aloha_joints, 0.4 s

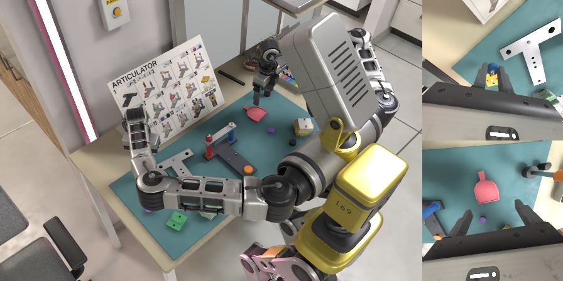R joints 95 47 -100 99 -87 83 42, 462 -214 116, 0 0 -100, 17 -99 0, 94. L joints 89 45 -96 75 90 -83 -22, 534 300 90, 0 0 -100, -78 -63 -1, 23. Torso joints 386. Base. Camera -203 657 1138, 48 -43 -77, -67 -74 -1
[1.545, 0.794, -1.669, 1.301, 1.579, -1.451, -0.386, 0.21, 1.662, 0.814, -1.744, 1.721, -1.525, 1.457, 0.729, 0.85, 0.386, 0.000, 0.000, 0.000]

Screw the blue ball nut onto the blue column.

[1.613, 0.699, -1.650, 1.493, 1.607, -1.522, 0.596, 0.00, 1.661, 0.814, -1.745, 1.722, -1.526, 1.455, 0.729, 0.85, 0.386, 0.000, 0.000, 0.000]
